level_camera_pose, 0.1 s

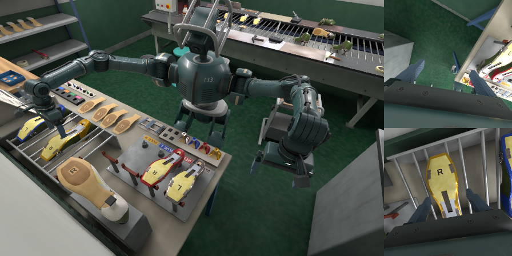R -587 625 562, -7 99 -13, -84 1 54, 84. L 256 493 274, 0 100 0, -94 0 35, 110. Base. Camera 1620, 2 72 69, 100 -3 0
R353656390493599487416501554084 L564623318500600500406500535110 B500500500

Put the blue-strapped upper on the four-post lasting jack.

B497494500
